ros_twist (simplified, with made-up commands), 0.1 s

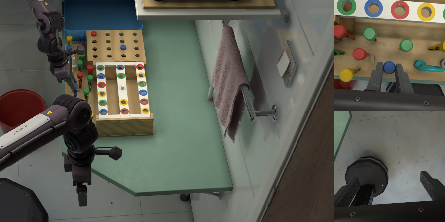R 419 -309 1064, 0 0 -100, 0 -100 0, 110. L 380 274 832, 34 0 -94, 0 -100 0, 21. Base. Camera 446 -1114 2317, 14 64 -76, 99 -10 9

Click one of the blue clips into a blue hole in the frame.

right_twist: {linear: {x: 0.000, y: 0.000, z: 0.000}, angular: {x: 0.00, y: 0.00, z: 0.00}}
right_gripper: {position: 0.110}
left_twist: {linear: {x: 0.001, y: 0.001, z: 0.120}, angular: {x: 0.00, y: 0.00, z: 0.00}}
left_gripper: {position: 0.000}
cmd_vel: {linear: {x: 0.000, y: 0.000}, angular: {z: 0.00}}
